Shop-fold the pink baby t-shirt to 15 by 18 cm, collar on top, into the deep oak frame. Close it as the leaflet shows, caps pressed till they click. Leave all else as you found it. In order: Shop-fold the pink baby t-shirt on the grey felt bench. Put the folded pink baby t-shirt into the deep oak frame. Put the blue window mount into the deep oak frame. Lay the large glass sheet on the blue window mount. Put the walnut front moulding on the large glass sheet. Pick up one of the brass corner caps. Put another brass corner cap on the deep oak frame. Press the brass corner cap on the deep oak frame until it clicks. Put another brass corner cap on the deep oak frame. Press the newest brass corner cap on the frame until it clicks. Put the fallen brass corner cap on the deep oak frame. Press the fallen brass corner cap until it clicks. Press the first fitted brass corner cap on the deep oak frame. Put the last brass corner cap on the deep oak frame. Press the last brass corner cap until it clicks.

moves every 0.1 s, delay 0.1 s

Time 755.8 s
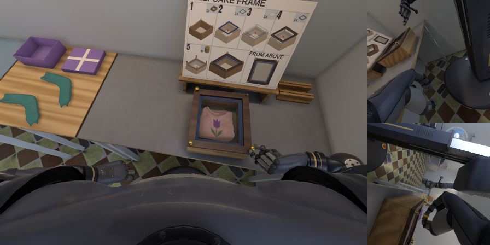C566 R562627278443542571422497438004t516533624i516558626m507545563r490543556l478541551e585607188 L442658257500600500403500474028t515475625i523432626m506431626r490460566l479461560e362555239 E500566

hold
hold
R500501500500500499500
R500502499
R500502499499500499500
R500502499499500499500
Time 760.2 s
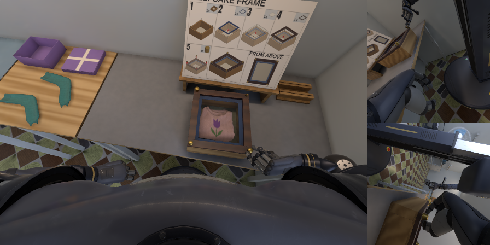C566 R562632277444545570421499438012t515528624i515564626m507545563r490543557l478541551e584607187 L442658257500600500403500474028t515475625i523432626m506431626r490460566l479461560e362555239 E500566

Rm500500504
Rm500500503r500497504
Rm499501504r500498504l501500502
Rr500499504
Rm500501503r500500502
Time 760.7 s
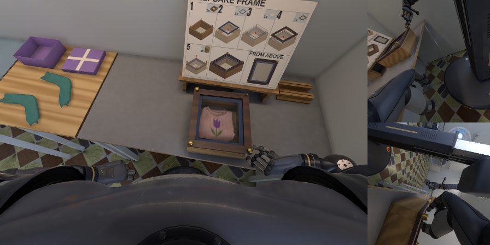C566 R562632277444545570421499438017t515525624i515569626m507543570r490540563l478539556e584607187 L442658257500600500403500474028t515475625i523432626m506431626r490460566l479461560e362555239 E500566

Rm500500502r500500502l500500502
Rm500500502
Rl500500502
Rm500500501
Rm500499501
hold
R501497500
R501492500
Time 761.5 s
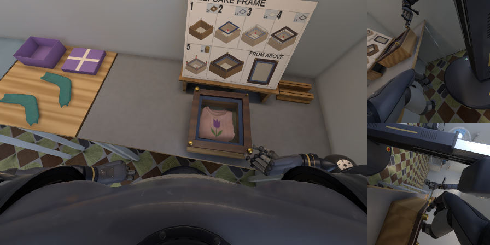C566 R562632277444545570421499438017t515525624i515570626m506543574r490540566l479539560e584607187 L442658257500600500403500474028t515475625i523432626m506431626r490460566l479461560e362555239 E500566

R501488500499500499500
R501487500497501498500
R501488500494502496500
R500490501492503495500
R500492501491503494500
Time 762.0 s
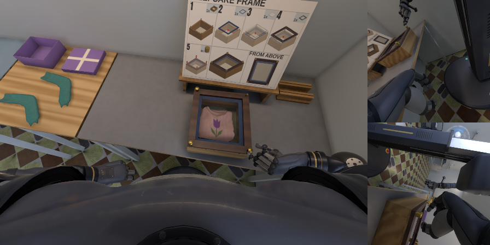C566 R563627277447550569420499439017t515525624i515570626m506543574r490540566l479539560e587606187 L442658257500600500403500474028t515475625i523432626m506431626r490460566l479461560e362555239 E500566

R499494501490503493500
R499494502490503493500
R499494502491503493500
R500494502491503493500
R499494502490504493500
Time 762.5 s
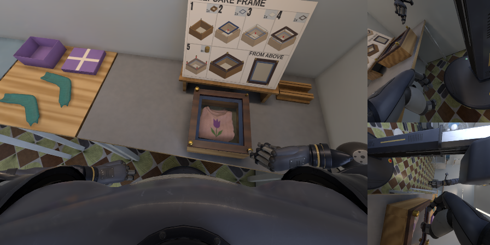C566 R563624278458568561417499444017t515525624i515570626m506543574r490540566l479539560e594603189 L442658257500600500403500474028t515475625i523432626m506431626r490460566l479461560e362555239 E500566

R499496502490504494500
R499497501492503495500
R500498501494502496500
R500498501496501497500
hold
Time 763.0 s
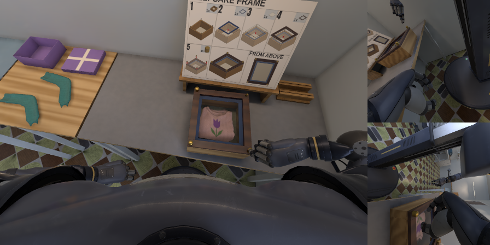C566 R563622278470581551414500449017t515525624i515570626m506543574r490540566l479539560e602602194 L442658257500600500403500474028t515475625i523432626m506431626r490460566l479461560e362555239 E500566

hold
R500500500500500500500
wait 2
Rt500499500i500502500m500500501
Rt499491502i500511502m499501510
Rt499478502i504523501m498513534
Rt500469499i504526499m499543547
